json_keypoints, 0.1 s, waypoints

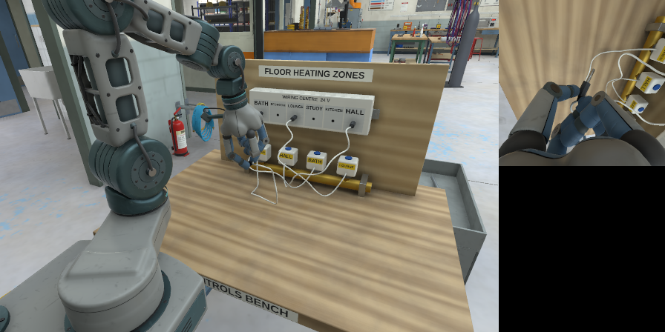R 498 -59 182, 17 -16 -97, 69 -68 23, 4, tips 0 -19 159, -23 0 96, 0 4 150, 16 0 127. Base. Camera -157 -320 516, 83 34 -45, 37 -93 -3
{"arm": {"points": [478.0, -39.6, 298.6, 490.0, -50.4, 179.1, 506.5, -66.6, 184.6], "thumb": [0.0, -18.6, 159.4], "index": [-22.5, 0.0, 96.2], "middle": [0.0, 4.3, 149.9], "ring": [15.8, 0.0, 127.5]}, "base": [0.0, 0.0, 0.000]}

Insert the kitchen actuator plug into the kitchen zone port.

{"arm": {"points": [491.0, -105.0, 314.9, 533.5, -113.9, 202.5, 538.9, -133.1, 208.0], "thumb": [0.0, 0.2, 149.5], "index": [-23.5, 0.0, 97.9], "middle": [0.0, -13.8, 135.9], "ring": [17.8, 0.0, 125.2]}, "base": [-0.1, 0.0, 0.001]}
